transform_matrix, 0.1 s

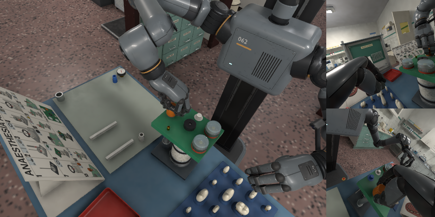R 498 -101 243, -1 0 -100, -28 96 0, 25, tips 17 26 124, 25 66 125, 6 69 125, -13 40 67. L 530 178 235, 23 -53 -82, -84 32 -44, 0, tips 15 -38 123, 24 -49 124, 6 -50 124, -13 -51 121. Base. Camera 849 101 723, -53 -35 -77, -62 78 7
right matrix: -0.960 -0.280 -0.005 0.498 -0.280 0.960 -0.002 -0.101 0.006 0.000 -1.000 0.243; gripper: 0.025; thumb: 0.017 0.026 0.124; index: 0.025 0.066 0.125; middle: 0.006 0.069 0.125; ring: -0.013 0.040 0.067
left matrix: -0.488 -0.843 0.227 0.530 -0.790 0.315 -0.526 0.178 0.372 -0.436 -0.819 0.235; gripper: 0.000; thumb: 0.015 -0.038 0.123; index: 0.024 -0.049 0.124; middle: 0.006 -0.050 0.124; ring: -0.013 -0.051 0.121
base: 0.000 0.000 0.000

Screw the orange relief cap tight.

right matrix: -0.988 0.152 -0.005 0.498 0.152 0.988 -0.005 -0.101 0.005 -0.005 -1.000 0.243; gripper: 0.008; thumb: 0.018 0.038 0.120; index: 0.024 0.054 0.122; middle: 0.006 0.060 0.122; ring: -0.013 0.040 0.064
left matrix: -0.488 -0.843 0.228 0.529 -0.790 0.315 -0.526 0.177 0.371 -0.436 -0.820 0.235; thumb: 0.016 -0.041 0.122; index: 0.024 -0.052 0.124; middle: 0.006 -0.050 0.123; ring: -0.013 -0.052 0.121
